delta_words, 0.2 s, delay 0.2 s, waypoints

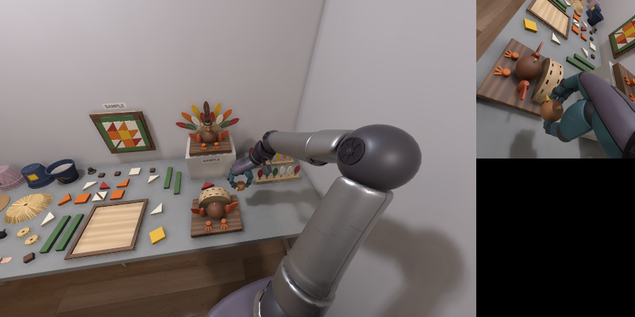R 11 551 488, 2 100 0, -100 2 4, 32, tips 15 22 124, 24 69 125, 7 69 126, -10 43 56, -22 42 51. Base. Head -20 40. Camera 681, 0 64 77, 100 0 0

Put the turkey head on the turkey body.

R left 30 up 5 near 25 ccw 20 close 15t501513497i499494498m500494498r500500500l501499501 B500501500 E501500
